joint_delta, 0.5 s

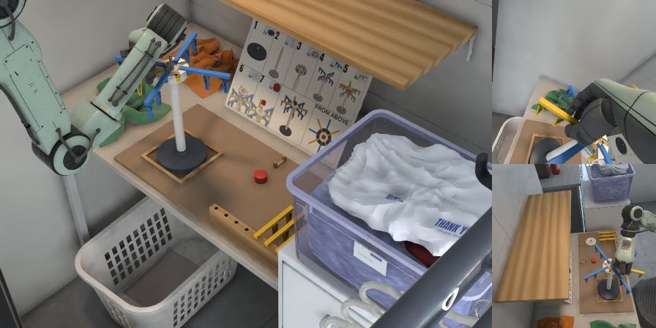R joints -19 4 120 42 -104 -53, 408 266 315, -1 10 -99, -1 99 10, 18, tips 20 38 148, 31 74 150, 9 75 149, -13 50 68. Torso joints 840. Camera 22 -1264 1437, 28 68 -68, 91 -41 -3

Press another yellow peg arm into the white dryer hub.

R535527541523441535501t500500501i500501500m499500501r500499511
